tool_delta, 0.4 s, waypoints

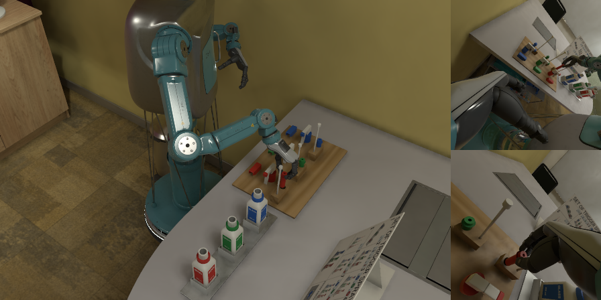R 199 1164 1106, -4 100 -5, 81 0 -59, 13, tips 15 32 124, 21 60 125, 4 60 125. L 17 1097 1598, -46 22 -86, -77 -58 27, 96, tips 15 12 123, 21 -106 124, 4 -106 125. Base. Camera 1281, -1 69 72, 100 1 0

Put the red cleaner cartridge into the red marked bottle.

R493500400500500500496t500503499i499500500m500499499 L500500500500500500500 B500500500
